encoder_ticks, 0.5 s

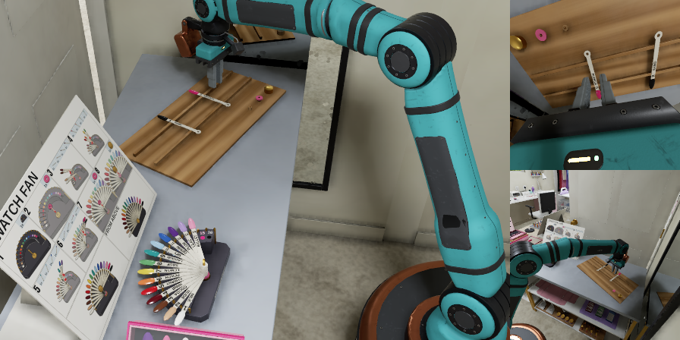R joints 49 24 80 1 76 -11, 610 -622 849, 1 1 -100, 61 79 1, 18. Camera 697 738 1729, -11 -74 -66, -99 12 3
2602,2321,2956,2055,2913,1923,18

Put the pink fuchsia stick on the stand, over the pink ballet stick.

2606,2333,2971,2049,2882,1917,18
